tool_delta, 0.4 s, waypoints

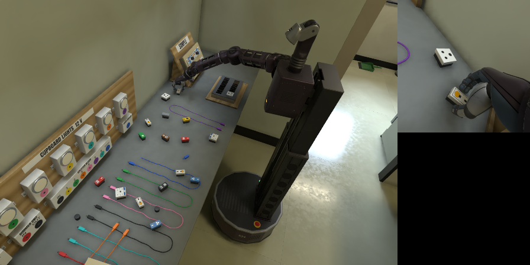R -36 992 1418, 0 100 0, -99 1 13, 34, tips 12 16 105, 20 63 105, 5 63 105, -8 34 56, -18 33 50. Base. Camera 1026, 7 70 71, 99 -10 0

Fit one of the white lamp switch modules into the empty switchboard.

R500500504500500501470t500510500i500492500m500491500r499500500l500500500 B500500500
